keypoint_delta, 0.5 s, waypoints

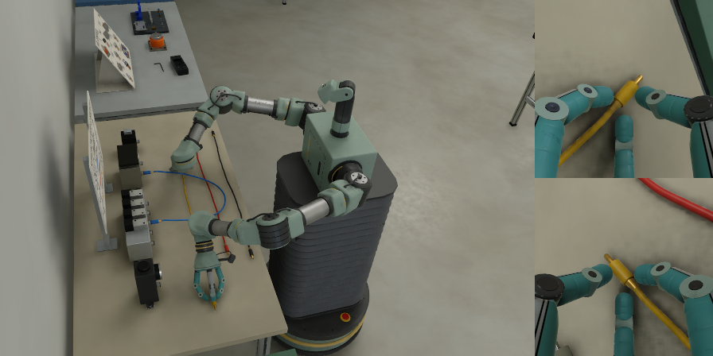R -295 1379 1593, -20 71 67, 20 70 -68, 24, tips 0 -21 147, 17 10 147, -17 10 147. L -105 1380 935, 19 71 -68, 19 -71 -68, 24, tips 0 20 146, 17 -10 147, -18 -10 146. Base. Camera 1400, 4 67 74, 100 -6 0

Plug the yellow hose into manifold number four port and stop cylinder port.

R500507501500497502501503496t500500500i500501500m500501500 L501506500501498497499504504t500500500i501497500m501499500 B500500500
